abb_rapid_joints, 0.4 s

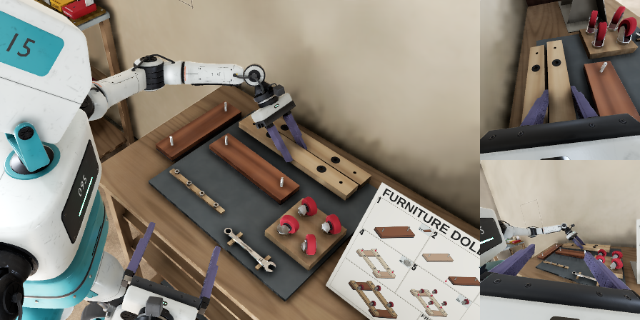R joints 10 57 -8 133 -55 47 -33, 353 -68 255, 15 99 -7, 94 -16 -30, 128. L joints 52 62 -48 70 -77 60 -50, 613 405 45, 50 -46 -73, -67 -74 0, 55. Torso joints 298. Base. Camera 485 -612 1076, -2 69 -73, 100 4 1
T_ROB_R: MoveAbsJ [10.4,56.6,-8.0,132.9,-55.3,46.7,-33.1], vmax, fine, tool0;
T_ROB_R: g_MoveTo 128.0;
T_ROB_L: MoveAbsJ [52.3,62.4,-48.3,69.5,-76.5,60.0,-49.8], vmax, fine, tool0;
T_ROB_L: g_MoveTo 55.1;
Set_torso [298.0];
Set_base [0.0,0.0,0.0];

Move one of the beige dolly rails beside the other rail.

T_ROB_R: MoveAbsJ [10.3,56.6,-7.9,132.9,-55.2,46.8,-33.2], vmax, fine, tool0;
T_ROB_L: MoveAbsJ [61.0,57.9,-48.0,57.7,-78.4,67.7,-53.2], vmax, fine, tool0;
T_ROB_L: g_MoveTo 47.2;
